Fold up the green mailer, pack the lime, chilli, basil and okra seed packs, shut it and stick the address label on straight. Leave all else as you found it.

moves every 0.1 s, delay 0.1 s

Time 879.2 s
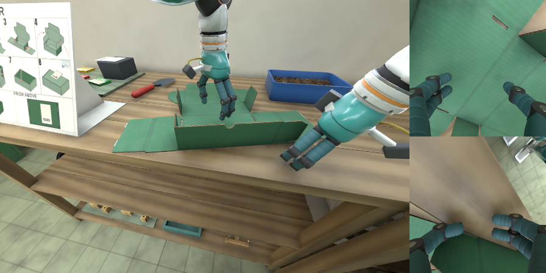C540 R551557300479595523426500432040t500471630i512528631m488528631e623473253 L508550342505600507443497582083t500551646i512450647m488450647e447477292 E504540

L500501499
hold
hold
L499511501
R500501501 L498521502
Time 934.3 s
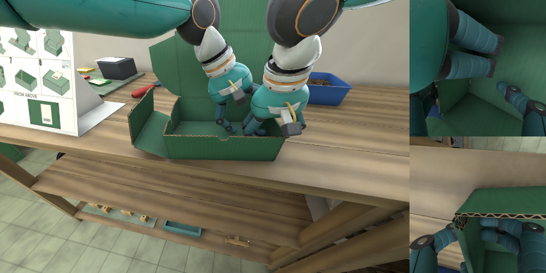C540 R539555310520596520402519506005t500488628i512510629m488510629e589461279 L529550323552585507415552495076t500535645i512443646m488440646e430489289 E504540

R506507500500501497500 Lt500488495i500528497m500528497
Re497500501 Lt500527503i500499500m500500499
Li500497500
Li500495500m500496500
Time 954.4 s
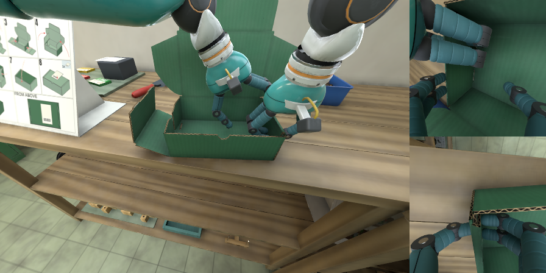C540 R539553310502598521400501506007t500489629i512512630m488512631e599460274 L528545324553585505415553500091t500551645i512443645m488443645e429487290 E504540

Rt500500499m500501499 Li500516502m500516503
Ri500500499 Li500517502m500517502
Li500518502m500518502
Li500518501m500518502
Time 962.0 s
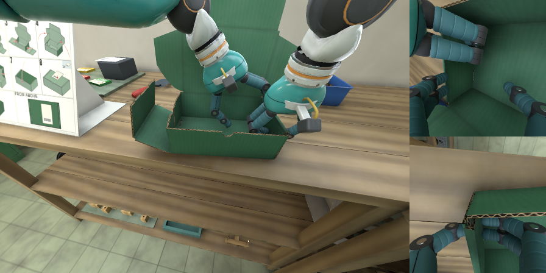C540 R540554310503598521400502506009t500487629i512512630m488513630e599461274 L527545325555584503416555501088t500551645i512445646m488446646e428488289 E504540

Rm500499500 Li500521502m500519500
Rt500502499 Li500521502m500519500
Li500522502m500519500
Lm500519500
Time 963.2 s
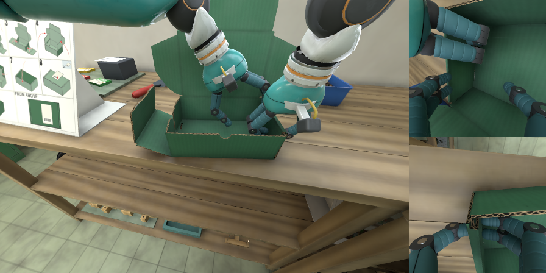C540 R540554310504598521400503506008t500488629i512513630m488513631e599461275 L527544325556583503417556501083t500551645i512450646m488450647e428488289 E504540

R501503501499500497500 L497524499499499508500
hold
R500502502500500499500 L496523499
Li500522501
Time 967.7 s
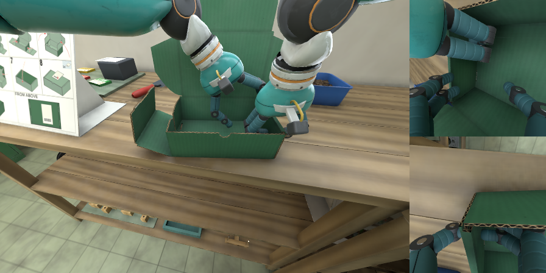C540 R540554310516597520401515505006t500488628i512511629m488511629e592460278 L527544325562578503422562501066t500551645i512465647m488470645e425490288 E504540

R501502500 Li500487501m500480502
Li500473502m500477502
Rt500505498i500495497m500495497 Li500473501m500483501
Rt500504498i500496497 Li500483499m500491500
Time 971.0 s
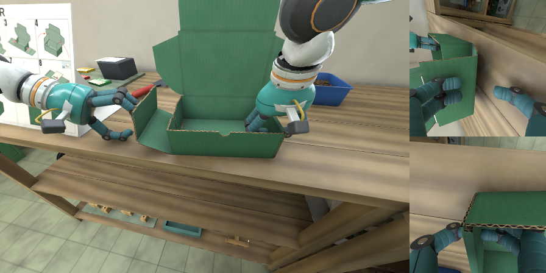C540 R540554310515597521401514505005t500489628i512511629m488511629e592460278 L461549317581557517442582502043t500531630i512470631m488470631e373495247 E504540

L525502502501500499500
L522502501501499498500
L515497500500499496500
L510492500500500496500
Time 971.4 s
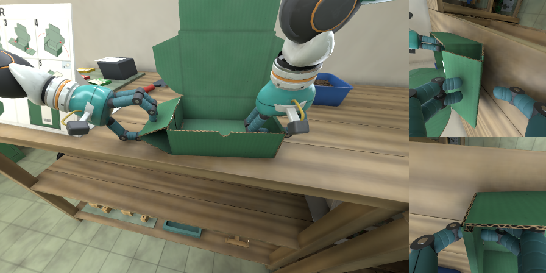C540 R540554310515597521401514505005t500489628i512511629m488511629e592460278 L471549317582554518445584502043t500531630i512470630m488470631e376498251 E504540

L509491500500500501500
L511491499500500508500
L514491499500500514500e503465526
L516491500500500517500
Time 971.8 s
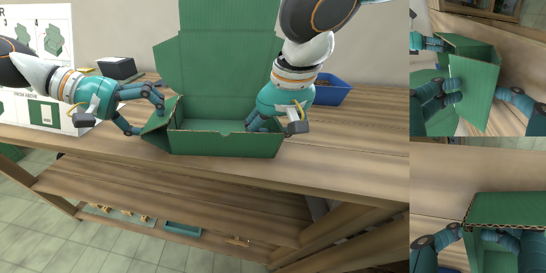C540 R540554310515597521401514506005t500489628i512511629m488511629e592460278 L474546317581556518443582502044t500531630i512470631m488470631e377495254 E504540

L518490500501500515500
L520492500501500512500t500497500i500504500m500504500
L525497499500500514500t500502501i500505500m500505500
L528501499500500517500i500505500m500505500
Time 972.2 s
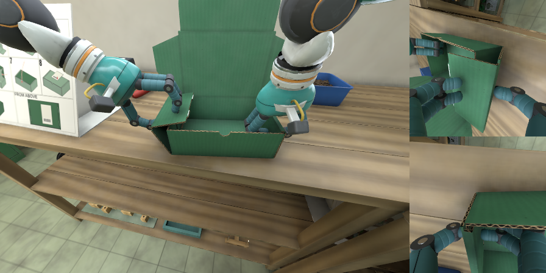C540 R540554310515597521401515506005t500489628i512511629m488510629e592460278 L483542317565573519425566503042t500531630i512471631m488472631e382484265 E504540

L521504500501500517500i500505500m500505500
L509506500501500515500i500505500m500505500
L502507499500500514500i500499500m500505500
L500507499500500514500i500498500m500505500
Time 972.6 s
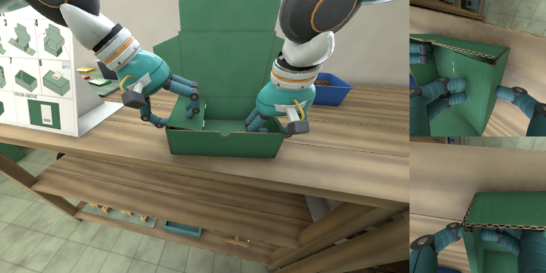C540 R540554310515597520401515506005t500489628i512511629m488510629e592460278 L489544317546586520411546504040t500535631i512477631m488478631e393481276 E504540

L499506500500500514500m500505500
L498506500500500514500m500502500
L497507499501500514500t500496499i500504499m500501499
L498507499501499514500i500504499
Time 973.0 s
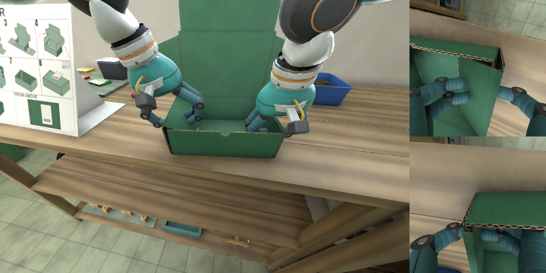C540 R540554310515597520401514506005t500489628i512511629m488510629e592460278 L488546316527594520404527504038t500534631i512474631m488482630e401479281 E504540

L497508499500499514500t500496499m500501499
Rt500514493i500487492m500488494 L496510499500500514500m500502500
L495509499500500511500
L494508499500500507500t500497499i500504500m500505500
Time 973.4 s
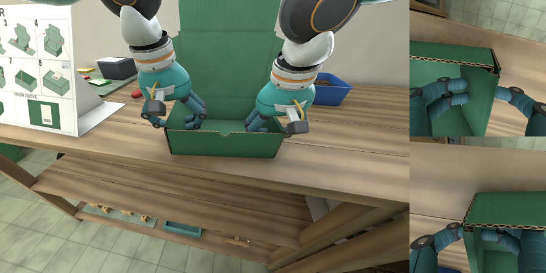C540 R540554310515597520401514506005t500489628i512511629m488510629e592460278 L487550316508597521400508504033t500530630i512478630m488481630e409478286 E504540

L495506499t500496499i500504500m500505500
Li500504500m500505500
Lm500505499
R500500500500500500500 L500500500t500497500i500503500m500506499
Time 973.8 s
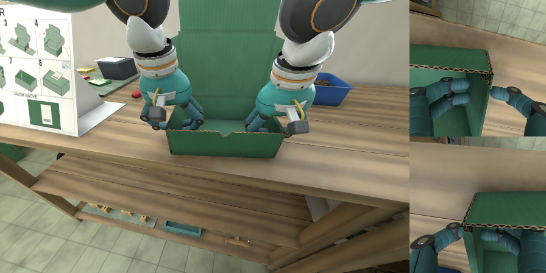C540 R540554310515597521401514506005t500489629i512511629m488510629e592460278 L485551316504598521400504504027t500526629i512481630m488483630e411479286 E504540

Lt500496499i500504499m500507498
Lt500496499i500505499m500508498
Lt500495499i500505499m500508498
Rt500513492i500486491 Lt500496499i500505499m500508498
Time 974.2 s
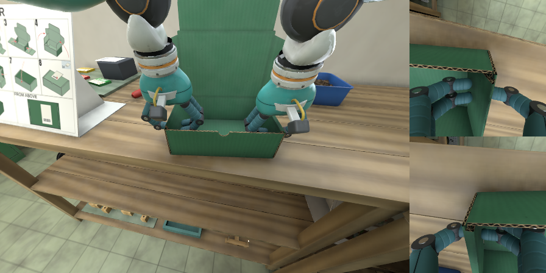C540 R540554310515597521401514505005t500489629i512511630m488511630e592460277 L486551316504598521400504504020t500523628i512485630m488486630e411479287 E504540

Lt500495499i500505499m500509498
Lt500495498i500506498m500509496
R502502500 L497503500t500494498i500506498m500510496
R502503500499500498500 L495505500t500493497i500507497m500511495
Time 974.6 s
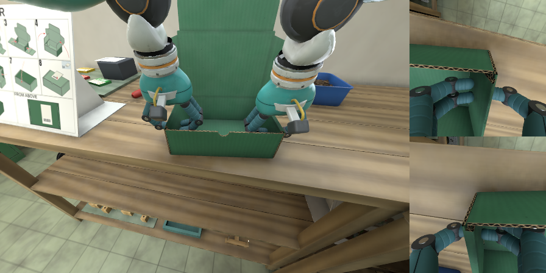C540 R540554310515597521401514506005t500489629i512511630m488511630e592460277 L486551316504598521400504504016t500521628i512487630m488488631e412479287 E504540

L494507500t500493498i500507497m500511495
L494508500i500508497m500512494
R502503500500500499500 L495508499t500494498
Lm500512494
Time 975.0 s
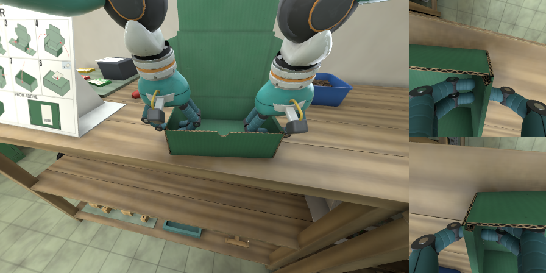C540 R539554311515597520401515505005t500489629i512511630m488511630e592460278 L485552316505597522400504504011t500517627i512489629m488489631e411479286 E504540

Lt500495499
L496505499
Lt500494499i500507497m500512494
hold
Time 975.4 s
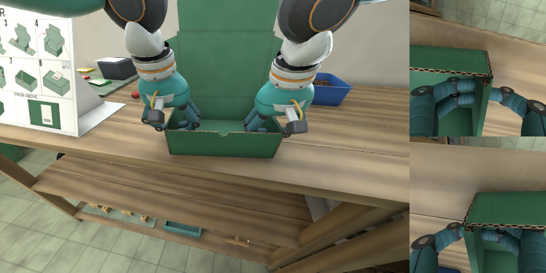C540 R539554311515597521401514505005t500489629i512511630m488511630e592460278 L485552316505598522400504504010t500517626i512490629m488490630e410479286 E504540

Lt500495498i500506497m500510495
L496504500499500501500t500499499i500502499m500503498
L495504501499500502500t500501500i500499500m500499500
Lt500503500i500498500m500498500
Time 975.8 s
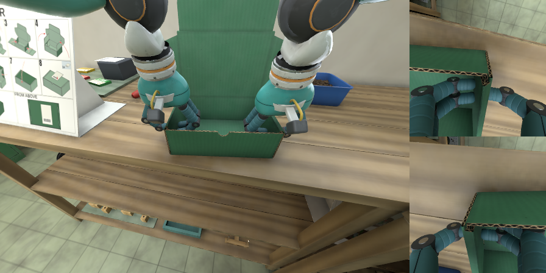C540 R539554311515597521401514505005t500489629i512511630m488511630e592460278 L484552316504598521400503504010t500517626i512489629m488489630e410479286 E504540

L496503502t500498502i500501500m500503499
Lt500492499i500507498m500509496
Lt500485495i500512495m500514493
Lt500486493i500514494m500515492
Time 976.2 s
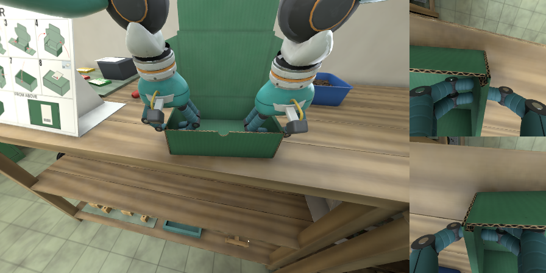C540 R539554311515597521401514505005t500489629i512511630m488511630e592460278 L484553316503598521400502504009t500515627i512488630m488488631e411479286 E504540

Rt500510495i500489493m500490495 Lt500487493i500513493m500515492
R502501500t500503498i500496498m500496498 Li500513493
R501500500t500499500i500501500m500501500
R501500500t500498500i500502500m500502500
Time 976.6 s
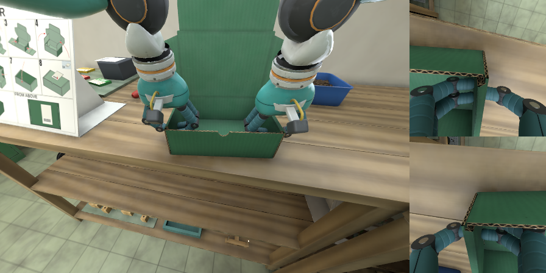C540 R540554310515597521401515505006t500489629i512511630m488511630e592460278 L484553316503598521400502505007t500513627i512489630m488489631e411479286 E504540

R501497501t500497500i500503500m500503500
R500488500t500496500i500504500m500504500
R500478500t500488500i500513500m500513500
R500471501t500480502i500523502m500522501
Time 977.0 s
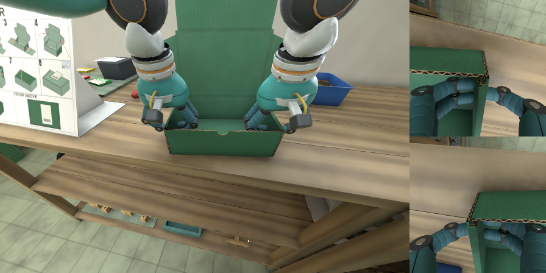C540 R540550310516597520401515505014t500485629i512516630m488515631e592459277 L483553316503598521400502504006t500513627i512489630m488489631e411479286 E504540

R501467503500500501500t500479508i500526514m500526513 Lt500489494i500512493m500513492
R503470508499500505500t500473515i500522514m500526515 Lt500491495i500510494m500512493
R506476513498499509500t500480513i500513511 Lt500492496i500510495m500511494
R506479517497499511500i500508505m500509505 Li500509495
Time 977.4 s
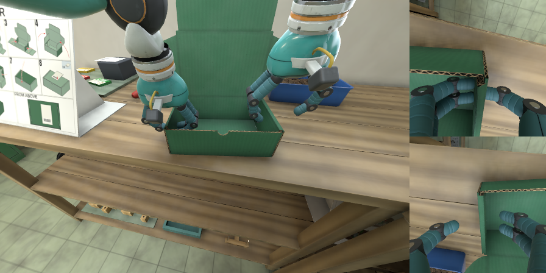C540 R541537313511597520401511505070t500458641i512544643m488545644e596451275 L483553316503598521400502504006t500513627i512489630m488489631e411479286 E504540

R503482517497500511500e514494491 Lt500491495i500510494m500512493
R492488515498500511500e505498496 Lt500489494i500511493m500513492
R481494512498500511500e498505502 Lt500488493i500513493m500514492
R474500509497500511500e494510505
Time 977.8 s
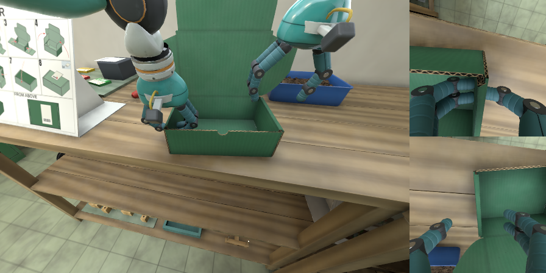C540 R539531319495599517400494505084t500449645i512550646m488550646e602449271 L483553316503598521400502504006t500513627i512489630m488489631e410479286 E504540

R472506506497500511500e493513507 Lt500488494
R471507506498500512500t500499500e492514507 Lm500514492
R471507506498500512500 Lt500487492i500513492m500515491
R470506506498500511500
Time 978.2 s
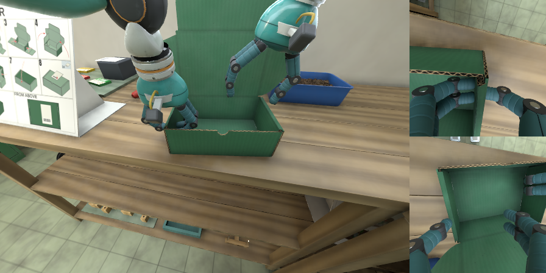C540 R526532322479597513403478505084t500449645i512550646m488550646e599454274 L483553316503598521400502504006t500513627i512490630m488490631e411479286 E504540

R470507506498500511500
R471507506498500512500
R470508505498500512500
R470510503498500511500
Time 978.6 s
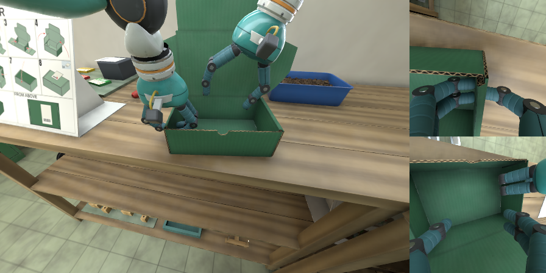C540 R513535325463592509408462506084t500449645i512550646m488550646e594462276 L483553316503598521400502504005t500513627i512490630m488490631e411479286 E504540

R471511502498500510500e488518505
R472510502499500508500e485513505
R474509501
R484505500
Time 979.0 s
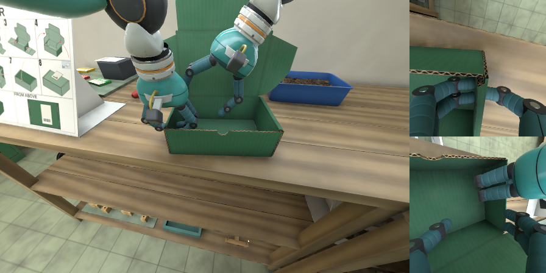C540 R500539326451587507413451507084t500449645i512550646m488550646e588469279 L483553316503598521400502504005t500513627i512490630m488490631e410479286 E504540

hold
hold
hold
hold
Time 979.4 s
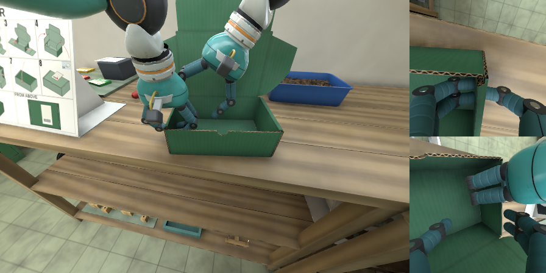C540 R498541326451587507413451507084t500449645i512550646m488550646e585470280 L483553316503598521400502504005t500513627i512490630m488490631e411479286 E504540

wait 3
R498505501500498501500
R496509502500495501500
R496510502
R498509502
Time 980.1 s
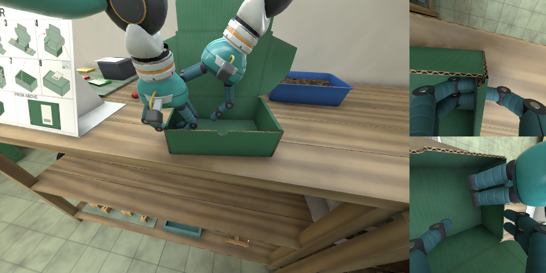C540 R497543326450587505413450503084t500449645i512550646m488550646e584473280 L483553316503598521400502504005t500513627i512490630m488490631e411479286 E504540

R500509500
R501508500
R501508500
R501509500
